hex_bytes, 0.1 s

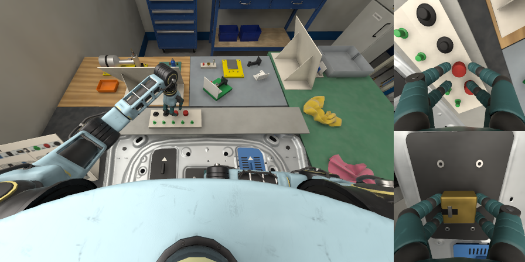R 57 619 36, -1 100 -1, -1 1 100, 49, tips 19 -33 131, 19 32 131, -19 32 131, -19 -34 131. L -116 571 399, -1 100 0, 49 0 87, 27, tips 19 22 131, 19 -21 131, -19 -22 131, -19 21 131. Base. Head 0 64. Camera 634, 0 90 43, 100 0 0

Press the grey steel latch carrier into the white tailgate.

8027FD814800800800B00800800800800800800800800800800800800800800800800800800C2A800800800800800800800800800800800800800800800800800
